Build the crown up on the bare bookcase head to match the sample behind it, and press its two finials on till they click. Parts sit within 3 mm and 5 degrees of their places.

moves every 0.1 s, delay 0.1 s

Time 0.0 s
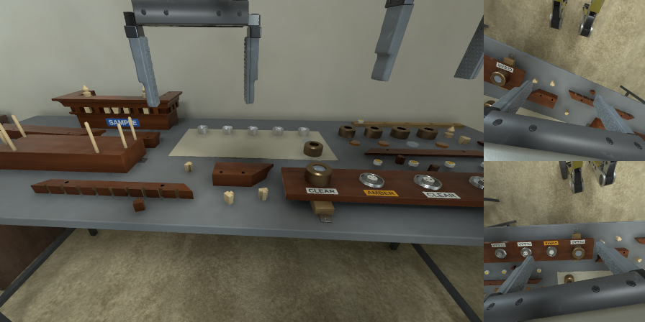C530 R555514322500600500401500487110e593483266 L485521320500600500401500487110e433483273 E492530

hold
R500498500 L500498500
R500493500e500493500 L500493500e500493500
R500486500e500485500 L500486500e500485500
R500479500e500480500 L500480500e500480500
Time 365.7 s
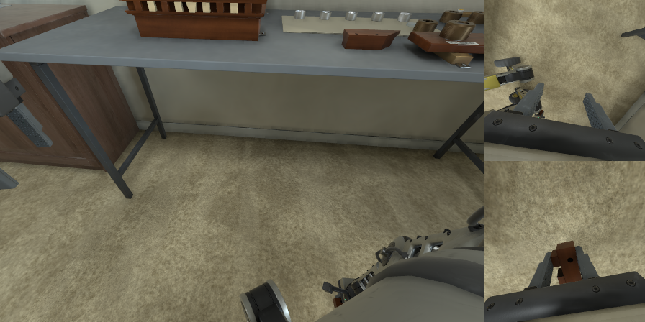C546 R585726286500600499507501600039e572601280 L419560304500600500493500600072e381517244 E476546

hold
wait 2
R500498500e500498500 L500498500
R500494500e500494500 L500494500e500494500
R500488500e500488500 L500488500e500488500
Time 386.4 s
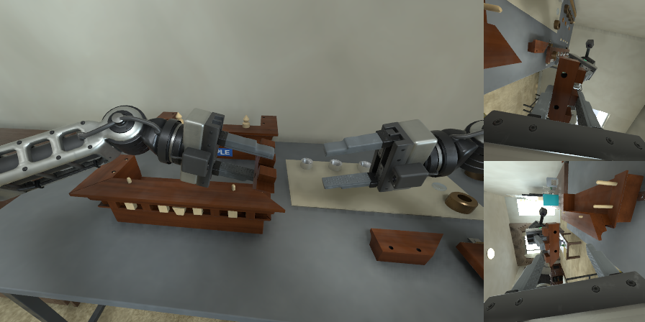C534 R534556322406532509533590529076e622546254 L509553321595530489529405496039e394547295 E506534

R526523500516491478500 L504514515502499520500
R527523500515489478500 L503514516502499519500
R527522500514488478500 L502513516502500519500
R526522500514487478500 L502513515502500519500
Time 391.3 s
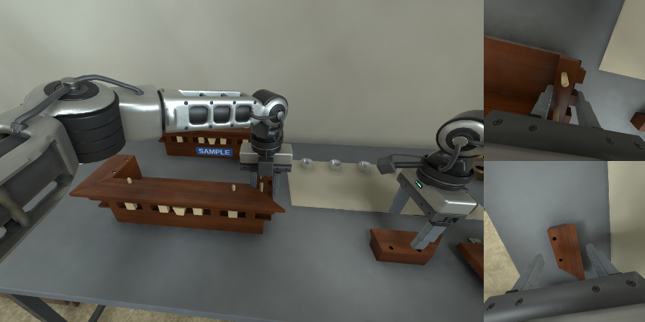C534 R583593322500600500510500599076e620541260 L512594349503600500599497489039e448530313 E506534

hold
R506506500 L501501500500500500513
R511512499
R514520498 L500497500
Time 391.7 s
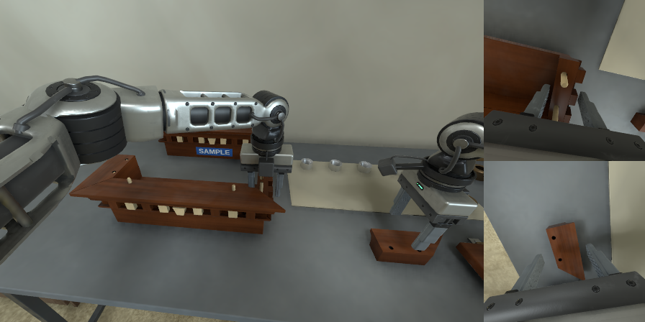C534 R585596322500600500510500599076e620541259 L512594349503600500599497489052e449530313 E506534

R514525498 L499491500
R509527499 L498483500
R503524500 L495477501
R500517500 L488472502500501500500
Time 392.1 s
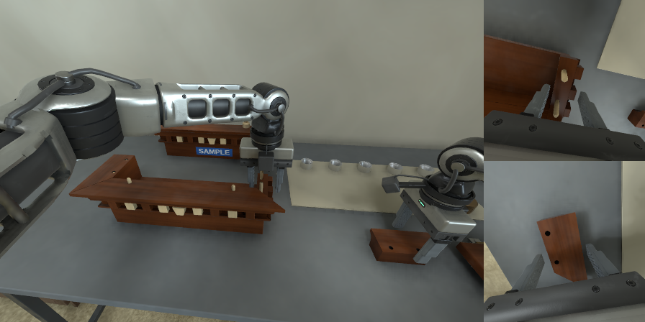C534 R589607322500600500510500599076e621545257 L511587349503600500599497489052e447526312 E506534

R500509500500500500460 L480469502500502500500e484480497
R500504500500500500460 L472469503500503500500
R500501500500500500460 L464472503500503501500
R500501499500500500490 L460475504500504501500
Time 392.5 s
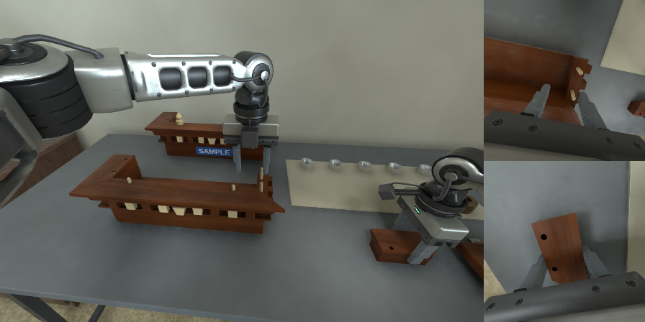C534 R589609322500600500510500599059e621545258 L499574350503600500599497485052e437518311 E506534

R500501499500500500490 L457478505500504501500
R500501499500500500490 L455482505500504501500
L455485504500504502500
L459489504500504502500
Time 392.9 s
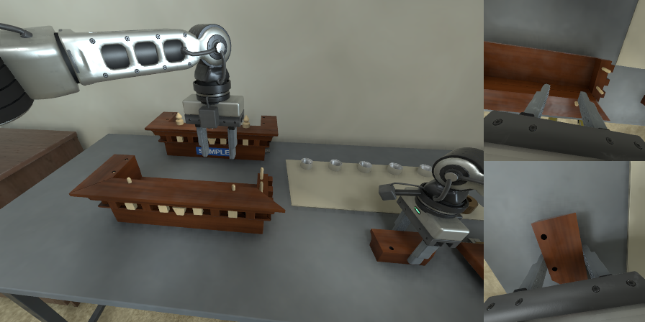C534 R589609321500600500510500599059e621545257 L480565352501600500598499479052e423515307 E506534

L465494504500503501500
L475497503500502501500
L485498501
R500501500 L494499501
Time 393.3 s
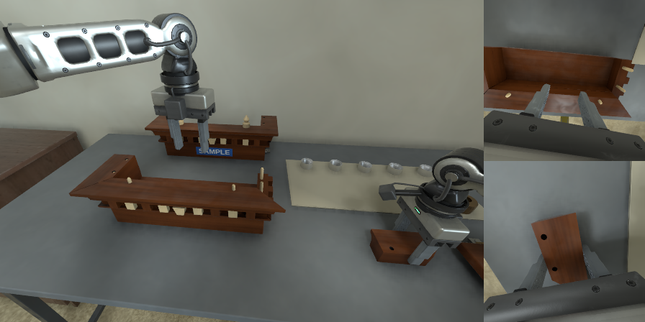C534 R589609321500600500510500599059e621545257 L468563353500600500597500476052e415515304 E506534

L498500501
L500500500500501500500
hold
hold
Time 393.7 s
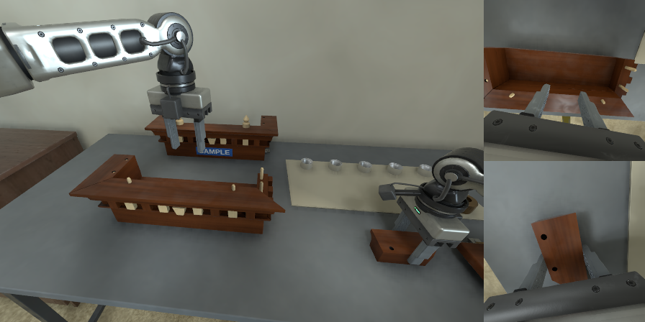C534 R589609321500600500510500599059e621545257 L467563353500600500597500475052e415515304 E506534

R499497500
R497492501500501500500
R491485504500506500500
R483480507500511500500
R472477510500516500500
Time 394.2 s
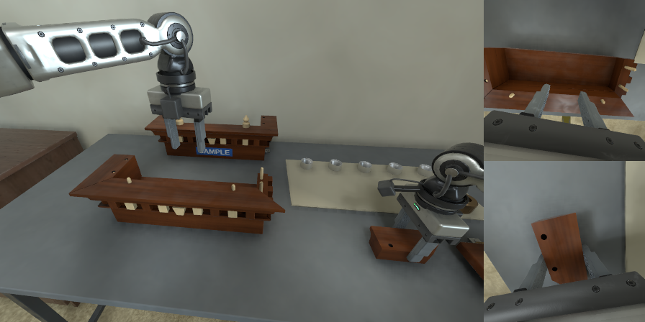C534 R586605322500600500516500599059e620544260 L467563353500600500597500475052e415515304 E506534

R463476512500522500500e486493526
R457477515500526500500e482492530
R454478516500527500500e479492531 L500501500
R454479516500528500500e475492532 Le500501500
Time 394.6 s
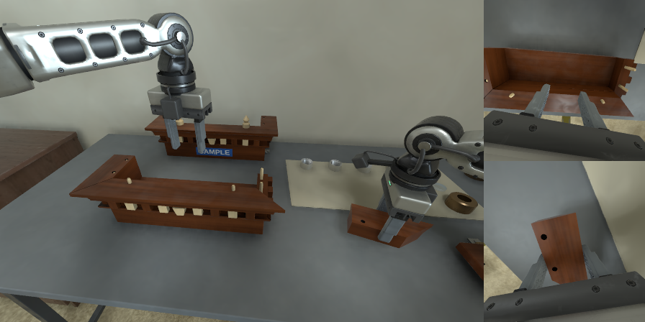C534 R569596328500600500548500587059e612542273 L468564353500600500597500475052e415515304 E506534

R454478515500528500500
R454479515500528500500
R453478516501528501500
R454479516501528500500
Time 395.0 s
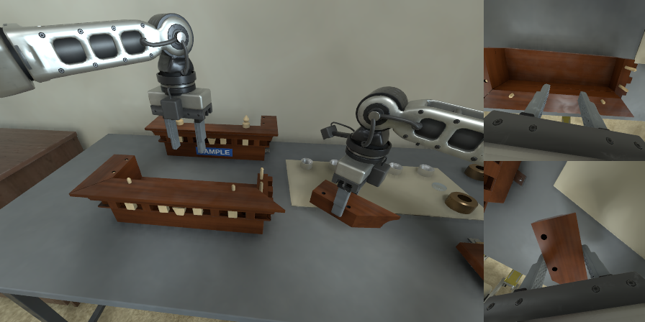C534 R549586335500600500580500560059e598537286 L468564353500600500597500475052e415515304 E506534

R454479515500528500500
R454478515500528500500
R455479515500528500500
R459483514500526500500
